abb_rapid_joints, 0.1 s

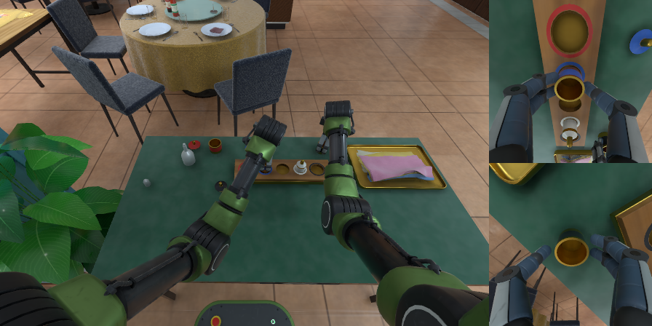R joints 8 39 68 -14 -69 -159, 742 -339 39, 0 0 -100, -88 48 0, 59, tips 0 -39 145, 12 37 147, -12 38 147. L joints -32 32 86 -16 -82 -157, 620 -80 77, -1 0 -100, 99 -11 0, 33, tips 0 25 145, 12 -25 147, -12 -25 146. Torso joints 528. Base. Head 0 52. Camera 110 -2 727, 61 0 -79, 0 -100 0
T_ROB_R: MoveAbsJ [7.9,38.7,68.2,-14.2,-69.2,-158.7], vmax, fine, tool0;
T_ROB_R: g_MoveTo 59.0;
T_ROB_R: Set_thumb [0.0,-38.6,145.4];
T_ROB_R: Set_index [11.5,37.4,146.5];
T_ROB_R: Set_middle [-11.5,37.6,146.9];
T_ROB_L: MoveAbsJ [-32.0,32.2,86.2,-16.2,-81.6,-157.1], vmax, fine, tool0;
T_ROB_L: g_MoveTo 33.2;
T_ROB_L: Set_thumb [0.0,25.5,145.1];
T_ROB_L: Set_index [11.5,-25.0,146.9];
T_ROB_L: Set_middle [-11.5,-24.7,146.4];
Set_torso [528.1];
Set_base [0.0,0.0,0.0];
Set_head [-0.1,52.0];

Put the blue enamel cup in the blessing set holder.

T_ROB_R: g_MoveTo 59.1;
T_ROB_R: Set_thumb [0.0,-38.1,145.4];
T_ROB_R: Set_index [11.5,37.2,146.5];
T_ROB_R: Set_middle [-11.5,37.1,146.8];
T_ROB_L: MoveAbsJ [-31.9,31.8,85.6,-16.2,-80.8,-156.9], vmax, fine, tool0;
T_ROB_L: g_MoveTo 18.3;
T_ROB_L: Set_thumb [0.0,15.4,142.7];
T_ROB_L: Set_index [11.5,-15.2,144.6];
T_ROB_L: Set_middle [-11.5,-16.4,144.3];
Set_base [0.0,0.1,0.0];
